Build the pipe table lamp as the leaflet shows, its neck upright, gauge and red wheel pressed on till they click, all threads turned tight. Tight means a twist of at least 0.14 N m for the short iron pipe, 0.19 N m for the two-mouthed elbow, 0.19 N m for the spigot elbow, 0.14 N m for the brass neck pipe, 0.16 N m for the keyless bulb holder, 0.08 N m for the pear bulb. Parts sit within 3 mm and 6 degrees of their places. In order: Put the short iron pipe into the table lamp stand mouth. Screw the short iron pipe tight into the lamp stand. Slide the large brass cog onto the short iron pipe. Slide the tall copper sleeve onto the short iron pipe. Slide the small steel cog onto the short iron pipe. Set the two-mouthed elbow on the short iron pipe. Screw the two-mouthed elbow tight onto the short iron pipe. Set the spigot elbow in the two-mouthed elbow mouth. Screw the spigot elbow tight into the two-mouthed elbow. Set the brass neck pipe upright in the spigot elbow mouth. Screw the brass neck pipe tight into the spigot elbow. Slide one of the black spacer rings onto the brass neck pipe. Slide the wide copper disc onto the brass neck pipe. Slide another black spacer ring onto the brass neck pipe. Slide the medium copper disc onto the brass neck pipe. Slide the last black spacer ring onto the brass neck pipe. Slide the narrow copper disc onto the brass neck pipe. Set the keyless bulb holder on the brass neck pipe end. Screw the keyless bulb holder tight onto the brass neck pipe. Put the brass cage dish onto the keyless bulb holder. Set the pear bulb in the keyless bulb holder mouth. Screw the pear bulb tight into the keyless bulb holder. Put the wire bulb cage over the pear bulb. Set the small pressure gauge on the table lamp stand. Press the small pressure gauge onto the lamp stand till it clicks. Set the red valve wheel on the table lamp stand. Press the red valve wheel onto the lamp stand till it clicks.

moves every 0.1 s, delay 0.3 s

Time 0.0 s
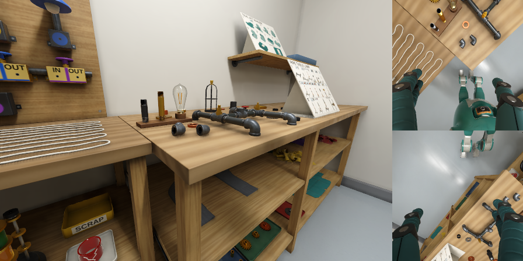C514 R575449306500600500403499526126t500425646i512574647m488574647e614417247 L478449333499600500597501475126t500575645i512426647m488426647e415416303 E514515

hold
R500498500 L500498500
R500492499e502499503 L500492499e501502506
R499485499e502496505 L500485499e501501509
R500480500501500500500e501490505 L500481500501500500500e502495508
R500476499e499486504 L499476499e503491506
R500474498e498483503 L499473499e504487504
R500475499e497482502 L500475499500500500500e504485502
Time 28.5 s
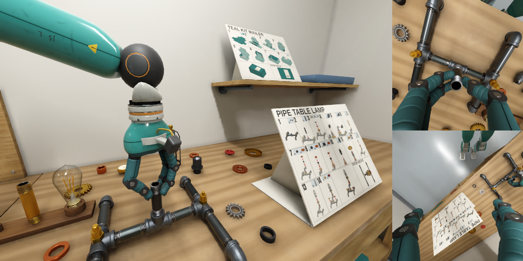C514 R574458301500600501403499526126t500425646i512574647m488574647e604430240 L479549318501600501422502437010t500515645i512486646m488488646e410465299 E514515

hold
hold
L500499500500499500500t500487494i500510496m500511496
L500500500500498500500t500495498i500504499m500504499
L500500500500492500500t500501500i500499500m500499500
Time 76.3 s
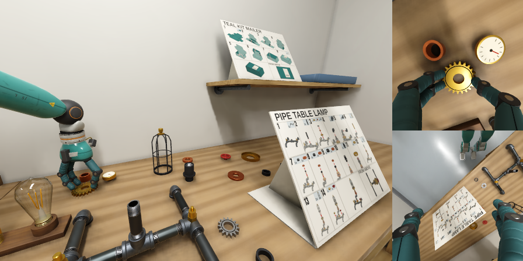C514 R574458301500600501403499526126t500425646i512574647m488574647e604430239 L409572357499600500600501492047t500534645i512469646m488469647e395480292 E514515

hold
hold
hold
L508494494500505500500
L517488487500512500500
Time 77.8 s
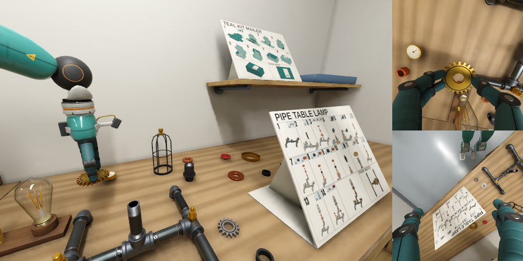C514 R574458301500600501403499526126t500425646i512574647m488574647e604430239 L435548336500600501550501413047t500534645i512469647m488469647e387462286 E514515

L536477472499540500500e511490506
L533482474499534500500e512492507
L526495479500525500500
L519507485500518500500
L511515492499513499500
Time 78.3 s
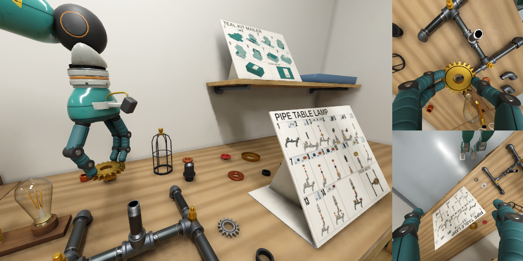C514 R574458301500600501403500526126t500425646i512574647m488574647e604430239 L456534320500600501467501406047t500534645i512469647m488469647e391455287 E514515

L505517496499509499500
L501511499500505500500
hold
hold
hold
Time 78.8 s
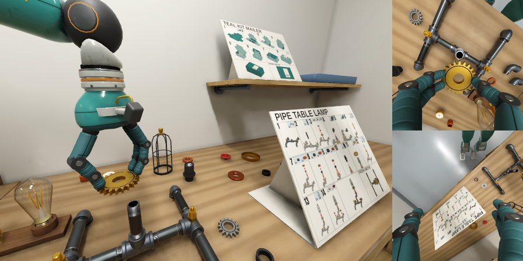C514 R574458301500600501403499526126t500425646i512574647m488574647e604430239 L464537313501600500438501422047t500534645i512469647m488469647e396457291 E514515

L506502496
L511504492
L514505489
L515505489
L514505490
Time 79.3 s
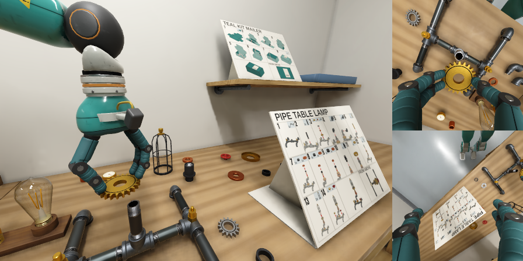C514 R574458301500600501403499526126t500425646i512574647m488574647e604430239 L466538313501600500436501423047t500534645i512469647m488469647e397458292 E514515

L511504492
L506502495
hold
hold
hold
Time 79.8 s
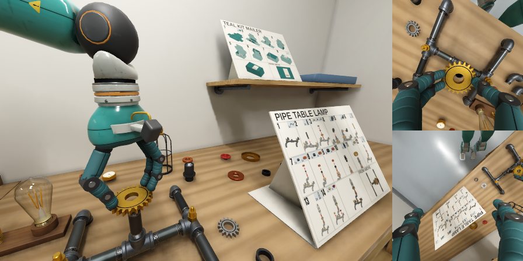C514 R574458301500600501403499526126t500425646i512574647m488574647e604430239 L473541307501600501436501423047t500534645i512469647m488469647e402460295 E514515

L500503500499501500500
L500506500
L500505499
hold
L500499500
hold
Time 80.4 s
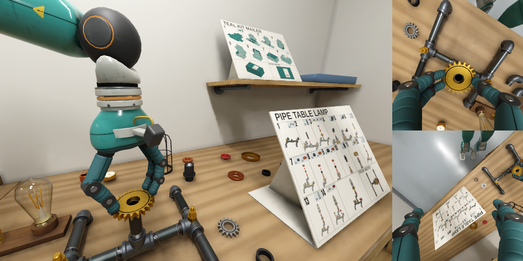C514 R574458301500600501403499526126t500425646i512574647m488574647e604430239 L473543307501600500436500424047t500534645i512469647m488469647e403461295 E514515

L500501500
L500508500
L500517500
L500523500e505510504
L500525500e506511504
L500522500
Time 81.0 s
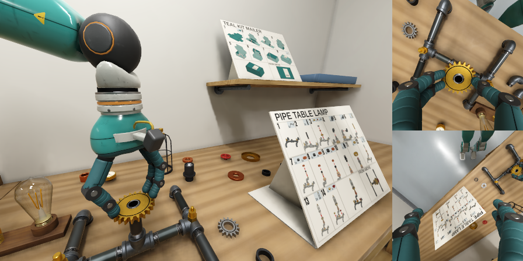C514 R574458301500600501403499526126t500425646i512574647m488574647e604430239 L473545307501600500436500423047t500534645i512469647m488469647e403462296 E514515

L500517500
L500512500
L500508500t500484496i500512497
L500504500t500490498i500507498m500508498
Lt500499500i500498500m500498500
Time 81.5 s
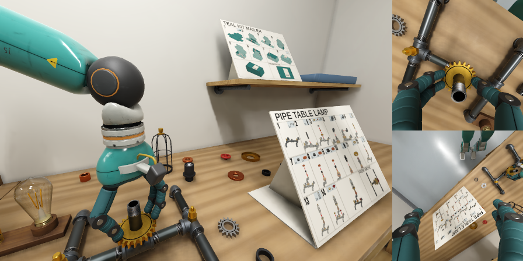C514 R574458301500600501403499526126t500425646i512574647m488574647e604430239 L473557307501600500436500424047t500534645i512469647m488469647e405468297 E514515

Lt500506500i500492500m500492500
Lt500507500i500491500m500491500
Lt500508500i500491500m500491500
Lt500506500i500496500m500496500
Li500499500m500499500
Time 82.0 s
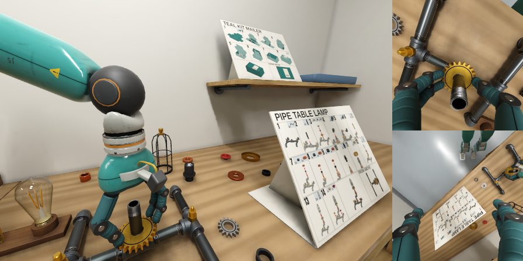C514 R574458301500600501403499526126t500425646i512574647m488574647e604430239 L473559307501600500436500424053t500536645i512466646m488465647e405469298 E514515

Lt500500501
hold
Lt500498500
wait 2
L500489500
L500478500
L500468500
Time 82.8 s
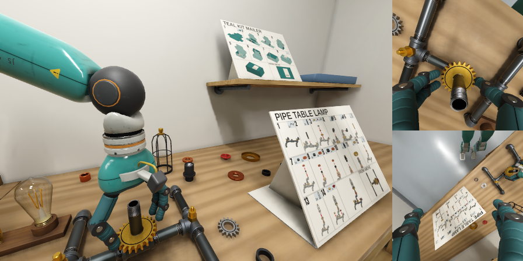C514 R574458301500600501403499526126t500425646i512574647m488574647e604430239 L473559307501600500436500424064t500541645i512460646m488460646e405469298 E514515

L500465499
L500470500
L500480500500497501500t500496500i500504500m500504500
L500486500500488501500t500495500i500505500m500505500e501490498
L500490500500481500500t500495500i500505500m500505500e501491498
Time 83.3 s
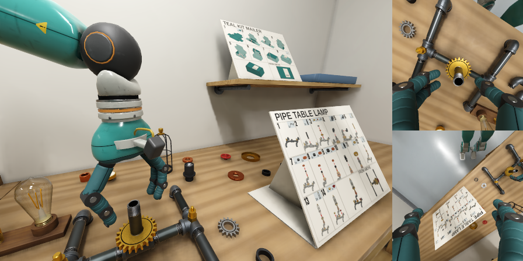C514 R574458301500600501403499526126t500425646i512574647m488574647e604430239 L473545307501600500436501423064t500541645i512460646m488460646e403463296 E514515

L500492500499480500500t500495500i500505500m500505500
L500494500499483501500t500499500i500501500m500501500
L500496501500490501500t500493499i500505499m500505499
L500499500500496500500t500498500i500502500m500502500
Lt500492498i500507499m500507499
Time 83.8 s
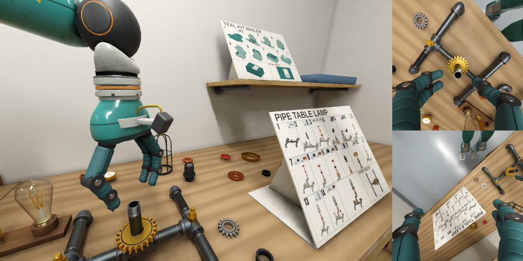C514 R574458301500600501403499526126t500425646i512574647m488574647e604431239 L473539307500600499458500409052t500535645i512466646m488466647e403458295 E514515

Lt500501501i500500501m500500501
Lt500502501 B501500500
B509498500
B523495500
B538492499
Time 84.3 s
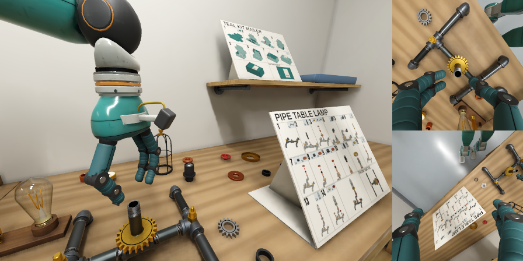C514 R574458301500600501403499526126t500425646i512574647m488574647e604431239 L473538307500600499464499407043t500530645i512470646m488470646e403458295 E514515

B548489499
B551489499
B547490500
B537492500
B522495500
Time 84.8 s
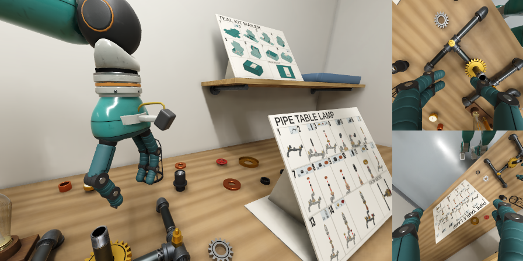C514 R574458301500600501403500526126t500425646i512574647m488574647e603430236 L473538306500600499464499407047t500532646i512469647m488468647e401458292 E514515

hold
hold
hold
hold
hold
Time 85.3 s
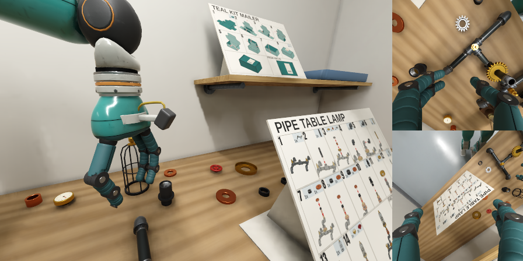C514 R574458301499600500403499526126t500425646i512574647m488574647e604430239 L473538306500600499464499407047t500532646i512468647m488468647e402458294 E514515

hold
L500499500
hold
hold
hold
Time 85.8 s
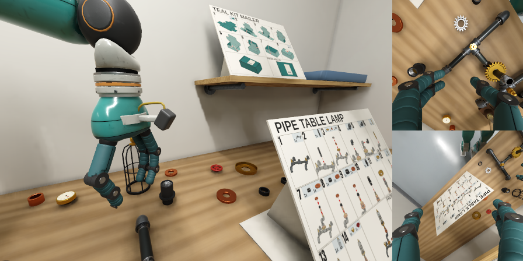C514 R574458301500600501403499526126t500425646i512574647m488574647e604431239 L473538307500600499464499407047t500532646i512468647m488468647e403458294 E514515

L492503507500497500500
L483507514500493500500
L473511522500488500500
L465514528500483500500
L458516528500479500500
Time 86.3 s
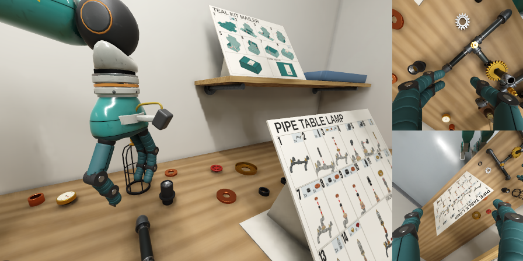C514 R574458301500600501403499526126t500425646i512574647m488574647e604431239 L471539309500600499467499406047t500532646i512468647m488468647e402458294 E514515

L454516525500475500500
L451516521501473500500e478502484
L449516518501471500500e479500483
L448515515500470500500
R500500500 L448515513500470500500
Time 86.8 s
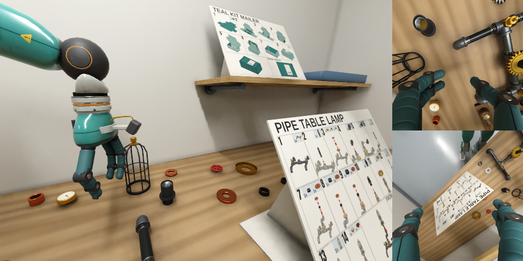C514 R574458301500600501403499526126t500425646i512574647m488574647e604431239 L450547322500600499504499400047t500532646i512468647m488468647e391461288 E514515

L448514512500469501500
L447512513500469501500
L447510516501471500500
L448508517501472500500
L449506519500474500500
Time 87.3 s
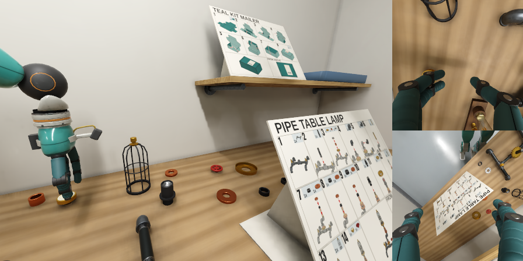C514 R574458301500600501403499526126t500425646i512574647m488574647e604431239 L422555330500600499557499418047t500532646i512468647m488468647e380463279 E514515

L452505520500478500500e500504501
L458507518500482500500
L467509515500486501500
L478511509501491501500
L487512505501494500500
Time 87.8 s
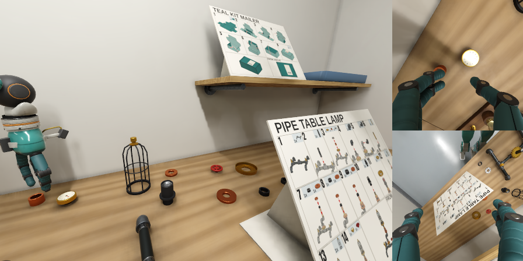C514 R574458301500600501403499526126t500425646i512574647m488574647e604430239 L394559340501600500589499454047t500532646i512468647m488468647e377465276 E514515

L495509502500497500500
L499503501
hold
hold
L501511499
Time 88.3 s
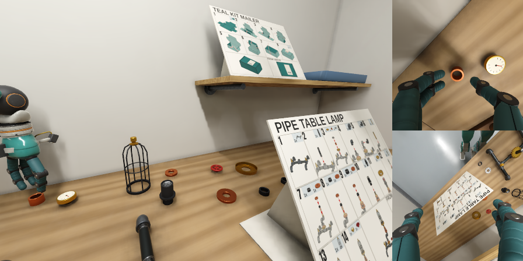C514 R574458301500600501403499526126t500425646i512574647m488574647e604430239 L385564344500600500594499466047t500532646i512468647m488468647e378470278 E514515

L501521497501500501500
L500523497
L500517499
L500510500
hold
hold
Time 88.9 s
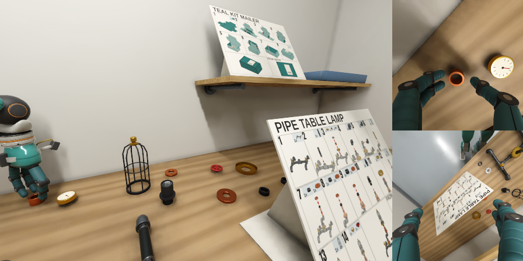C514 R574458301500600501403499526126t500425646i512574647m488574647e604430239 L386570343499600500594501466047t500532646i512468647m488468647e379473279 E514515

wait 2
Lt500495500i500505500m500505500
Li500506500m500506500
Lt500494500
Lt500494500i500506500m500506500
Lt500494500i500506500m500506500
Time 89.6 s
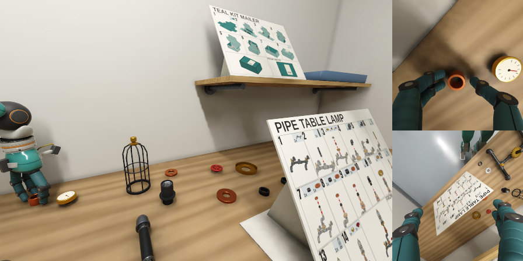C514 R574458301500600501403499526126t500425646i512574647m488574647e604430239 L386573343499600501594501466042t500530646i512471647m488470647e379474280 E514515

Lt500494500i500506500m500506500
Lt500494500i500506500m500506500
Lt500499500i500506500m500501500
Lt500495498i500503498m500504498
L500501500t500489496i500507497m500509497
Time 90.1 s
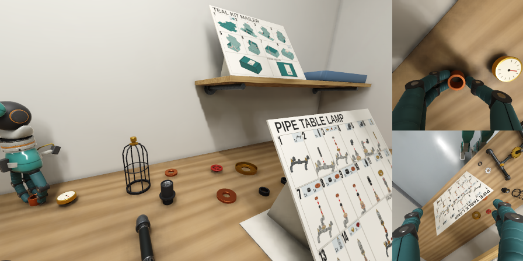C514 R574458301500600501403499526126t500425646i512574647m488574647e604430239 L386573343499600501594501466026t500522646i512479647m488478647e379474280 E514515

Lt500483493i500511495m500513495
Lt500483493i500512496
Lm500513496
hold
hold
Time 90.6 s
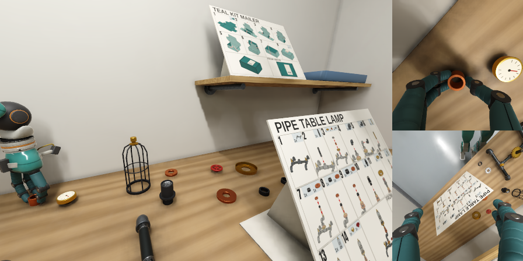C514 R574458301500600501403499526126t500425646i512574647m488574647e604430239 L386573343499600501594501466023t500520645i512481646m488480646e379474280 E514515

hold
L500494500
L500486500
L502474500500503500500
L507465499500506500500
L518459499500509500500
L529458498499512500500
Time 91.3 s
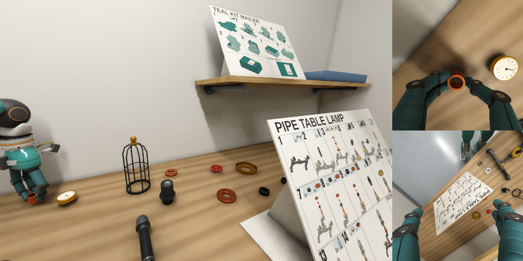C514 R574458301500600501403499526126t500425646i512574647m488574647e604430239 L386570343499600501594501466023t500520645i512481646m488480647e379473279 E514515

L539461498499514500500e503480499
L546466498500516500500e506483503
L549468497500517500500e508486505
L549468496499518500500
L549467497499518499500
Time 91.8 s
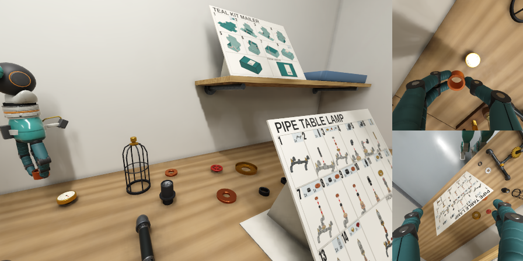C514 R574458301500600501403500526126t500425646i512574647m488574647e604430239 L397550342499600501586501449023t500520645i512481646m488480647e377462276 E514515

L548469497499516499500
L546470497500514500500
L542472497500511500500
L532479498500508500500
L522486498500505500500
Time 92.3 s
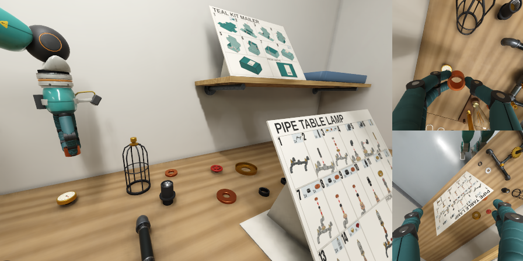C514 R574458301500600501403500526126t500425646i512574647m488574647e604431239 L424533340500600500566500425023t500520645i512481646m488480647e383457280 E514515

L511493499
hold
hold
hold
hold
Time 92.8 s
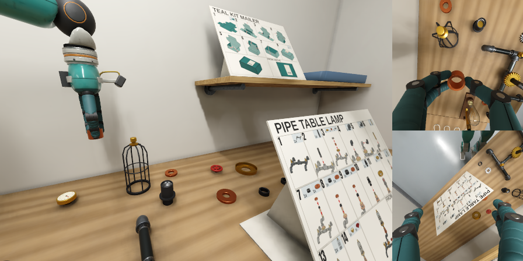C514 R574458301500600501403500526126t500425646i512574647m488574647e604431239 L439523339500600501555501416023t500520645i512481646m488480647e389454285 E514515

B499499503
B498496511
B496492523
B493488536
B491484547
B490480556
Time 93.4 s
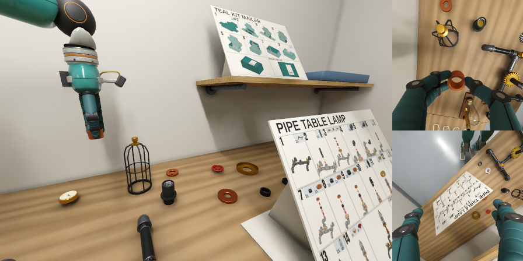C514 R574458301500600501403500526126t500425646i512574647m488574647e604431239 L439523339500600501555501417023t500520645i512481646m488480647e389454284 E514515

B488477564
B487475570
B487474574
B487474576
B487474576
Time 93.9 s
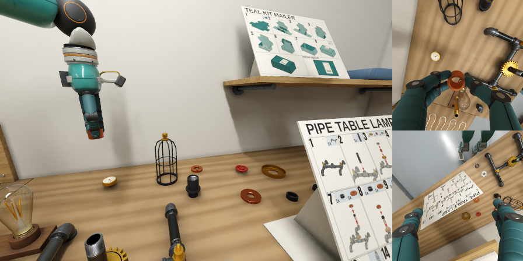C514 R574458301500600501403500526126t500425646i512574647m488574647e604431239 L439523339500600501555501417022t500520645i512481646m488480647e389454284 E514515

B488474574
B488475570
B489478563
B490481555
B492484546
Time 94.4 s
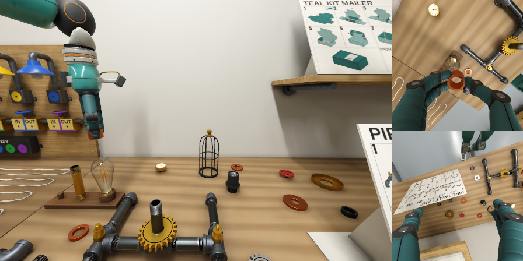C514 R574458301500600501403500526126t500425646i512574647m488574647e604431239 L439523339500600501555501417022t500520645i512481646m488480647e389454285 E514515

B494488535
B496492523
B498497510
hold
hold
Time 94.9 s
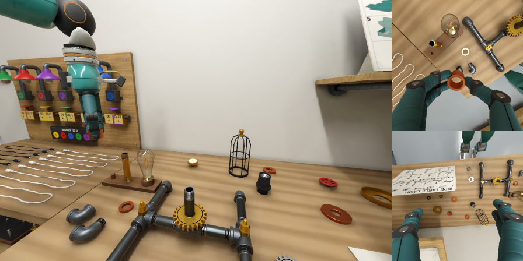C514 R574458301500600501403500526126t500425646i512574647m488574647e604431239 L439523339500600501555501417022t500520645i512481646m488480647e388454285 E514515

hold
hold
L510500495500497500500
L521501490500494500500
L533502485500490500500
